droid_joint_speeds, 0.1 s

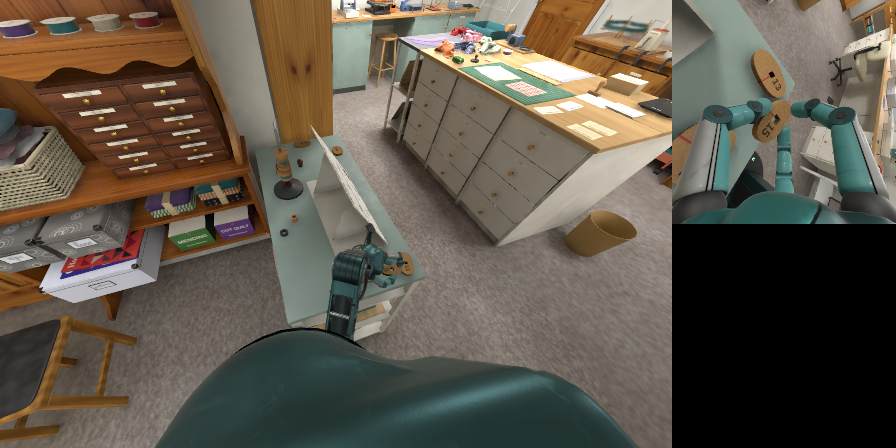R joints 35 1 132 -10 -90 109, 311 -317 851, -18 -76 -62, -92 -9 38, 30, tips 0 -26 152, 16 9 150, -23 13 152. Torso joints 575. Base. Head -24 52. Camera 99 -31 1462, 56 -25 -79, -41 -91 0

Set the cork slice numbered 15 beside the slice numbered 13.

[0.03, 0.00, -0.04, 0.01, 0.07, 0.02, 0.89, 0.000, 0.000, 0.000, 0.000, 0.000, 0.000, 0.000, 0.000, 0.000, 0.000, 0.000, 0.000, 0.00, 0.00, 0.00]
